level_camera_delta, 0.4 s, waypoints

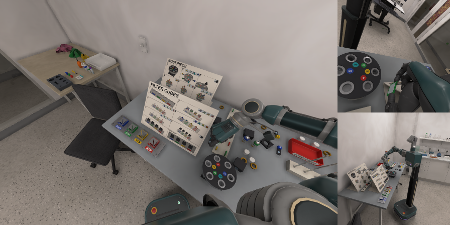R 229 528 232, -3 100 -2, -93 -3 -37, 16, tips 17 25 107, 18 67 108, 6 45 62, -10 43 56, -22 42 51. Base. Head -14 51. Camera 679, 0 78 63, 100 0 0

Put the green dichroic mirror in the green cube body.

R354502511500554505485t500505498i501493497m500499501r500500500l501499501 B500500500
